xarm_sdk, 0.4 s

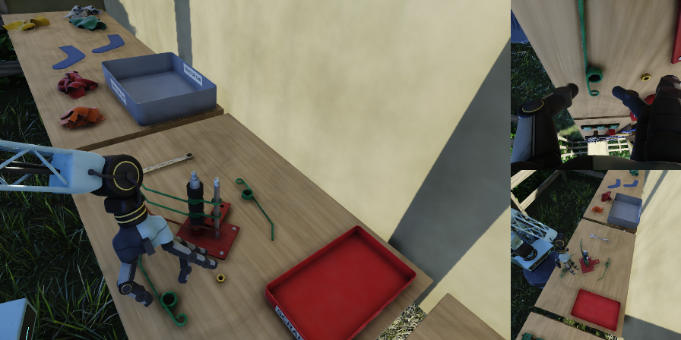R 510 91 66, 21 -39 -90, 95 30 9, 61, tips 0 -44 176, 30 114 166, 0 40 178, -30 111 168. Base. Camera 535 -294 716, 30 71 -64, 94 -33 9
arm.set_servo_cartesian([510.3, 90.7, 65.9, 174.2, 25.5, 105.2])
arm.set_gripper_position(339)
arm.move_thumb(0.0, -43.8, 175.7)
arm.move_index(30.3, 114.1, 165.8)
arm.move_middle(0.0, 40.2, 178.0)
arm.move_ring(-30.3, 110.9, 168.2)
base.move(0.0, 0.0, 0.0)

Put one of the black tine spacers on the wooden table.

arm.set_servo_cartesian([517.9, 122.7, 172.0, 174.6, 25.7, 105.4])
arm.set_gripper_position(325)
arm.move_thumb(0.0, -42.4, 175.6)
arm.move_index(30.3, 124.1, 158.3)
arm.move_middle(0.0, 39.2, 178.0)
arm.move_ring(-30.3, 125.9, 155.9)
base.move(0.1, 0.0, 0.0)
